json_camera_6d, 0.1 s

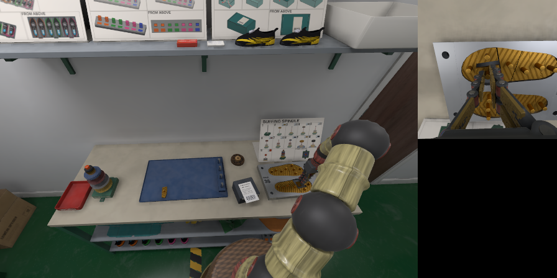R 564 250 990, 0 70 71, -99 9 -9, 10. Base. Camera 951, 0 -70 -72
{"arm": {"position": [0.564, 0.250, 0.990], "rotation": [0.126, 0.707, -0.695, -0.992, 0.089, -0.090], "gripper": 0.010}, "base": [0.000, 0.000, 0.000]}

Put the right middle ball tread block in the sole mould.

{"arm": {"position": [0.564, 0.256, 0.995], "rotation": [0.126, 0.709, -0.694, -0.992, 0.090, -0.089], "gripper": 0.007}, "base": [0.000, 0.000, 0.000]}
